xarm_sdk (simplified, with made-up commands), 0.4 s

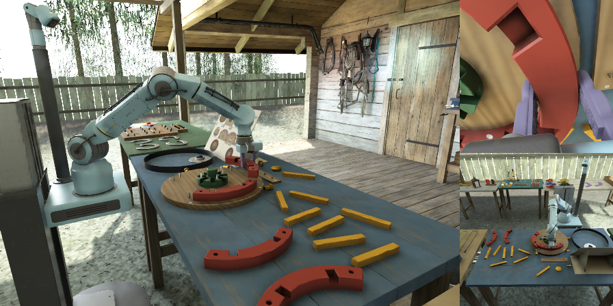R 621 -243 76, 0 0 -100, 100 -2 0, 37. Base. Camera 83 -1197 413, 43 87 -25, 89 -45 -3
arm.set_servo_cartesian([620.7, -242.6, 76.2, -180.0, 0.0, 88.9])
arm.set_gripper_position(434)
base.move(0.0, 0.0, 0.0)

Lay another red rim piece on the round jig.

arm.set_servo_cartesian([619.1, -242.4, 66.1, -179.3, 0.0, 88.9])
arm.set_gripper_position(0)
